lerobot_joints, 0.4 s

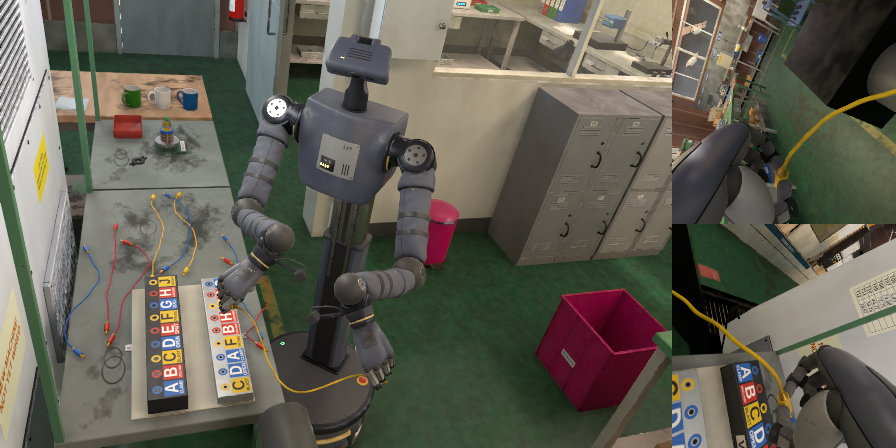R joints 45 -5 -43 80 -17 -98 36, 624 -30 250, 7 -33 -94, 99 -11 11, 2, tips 18 34 106, 18 58 108, 6 45 62, -10 44 56, -22 42 51. L joints 42 19 -19 80 -18 -97 31, 635 381 250, -16 39 -91, -80 -58 -11, 2, tips 17 -36 105, 18 -60 108, 7 -45 62, -10 -43 56, -22 -42 50. Torso joints 885. Base. Camera 1509 534 1237, -78 -28 -55, -42 89 14
{"right_j1.pos": 45.1, "right_j2.pos": -5.3, "right_j3.pos": -43.2, "right_j4.pos": 80.0, "right_j5.pos": -16.7, "right_j6.pos": -98.2, "right_j7.pos": 36.1, "right_grip.pos": 3, "right_thumb_x.pos": 17.5, "right_thumb_y.pos": 34.3, "right_thumb_z.pos": 106.2, "right_index_x.pos": 18.2, "right_index_y.pos": 58.0, "right_index_z.pos": 108.0, "right_middle_x.pos": 6.0, "right_middle_y.pos": 45.5, "right_middle_z.pos": 62.1, "right_ring_x.pos": -10.2, "right_ring_y.pos": 43.6, "right_ring_z.pos": 55.7, "right_little_x.pos": -21.9, "right_little_y.pos": 41.7, "right_little_z.pos": 50.6, "left_j1.pos": 41.8, "left_j2.pos": 19.0, "left_j3.pos": -19.5, "left_j4.pos": 80.0, "left_j5.pos": -18.1, "left_j6.pos": -97.4, "left_j7.pos": 31.1, "left_grip.pos": 2, "left_thumb_x.pos": 17.3, "left_thumb_y.pos": -35.9, "left_thumb_z.pos": 105.3, "left_index_x.pos": 18.1, "left_index_y.pos": -59.9, "left_index_z.pos": 107.6, "left_middle_x.pos": 6.5, "left_middle_y.pos": -45.5, "left_middle_z.pos": 62.4, "left_ring_x.pos": -9.7, "left_ring_y.pos": -43.1, "left_ring_z.pos": 55.5, "left_little_x.pos": -22.0, "left_little_y.pos": -41.7, "left_little_z.pos": 50.4, "t1.pos": 885.4, "forward.pos": 0.0, "left.pos": 0.0, "turn_left.pos": 0.0}

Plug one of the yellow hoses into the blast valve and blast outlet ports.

{"right_j1.pos": 45.0, "right_j2.pos": -5.3, "right_j3.pos": -43.2, "right_j4.pos": 80.0, "right_j5.pos": -16.8, "right_j6.pos": -98.1, "right_j7.pos": 36.1, "right_grip.pos": 0, "right_thumb_x.pos": 19.2, "right_thumb_y.pos": 45.4, "right_thumb_z.pos": 101.0, "right_index_x.pos": 20.2, "right_index_y.pos": 47.2, "right_index_z.pos": 101.4, "right_middle_x.pos": 6.0, "right_middle_y.pos": 45.5, "right_middle_z.pos": 62.2, "right_ring_x.pos": -10.4, "right_ring_y.pos": 43.7, "right_ring_z.pos": 55.6, "right_little_x.pos": -21.4, "right_little_y.pos": 41.6, "right_little_z.pos": 50.7, "left_j1.pos": 41.7, "left_j2.pos": 18.9, "left_j3.pos": -19.2, "left_j4.pos": 80.1, "left_j5.pos": -18.3, "left_j6.pos": -97.3, "left_j7.pos": 30.9, "left_grip.pos": 0, "left_thumb_x.pos": 16.3, "left_thumb_y.pos": -44.9, "left_thumb_z.pos": 101.3, "left_index_x.pos": 19.8, "left_index_y.pos": -49.9, "left_index_z.pos": 101.7, "left_middle_x.pos": 6.5, "left_middle_y.pos": -45.5, "left_middle_z.pos": 62.4, "left_ring_x.pos": -9.8, "left_ring_y.pos": -43.3, "left_ring_z.pos": 55.5, "left_little_x.pos": -21.7, "left_little_y.pos": -41.7, "left_little_z.pos": 50.4, "t1.pos": 840.7, "forward.pos": -0.1, "left.pos": 0.0, "turn_left.pos": 0.0}
